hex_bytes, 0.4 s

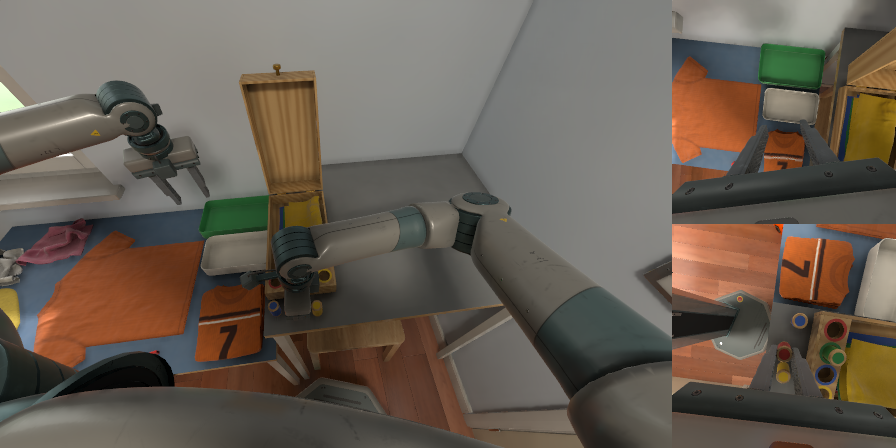R -93 618 217, -10 99 -2, -14 0 99, 27. L -379 480 468, -7 98 16, 92 0 39, 59. Base. Head 10 52. Camera 676, 0 79 61, 100 0 0

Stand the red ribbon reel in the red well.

85E85E678800800800D44800800800800800800897800800800800800
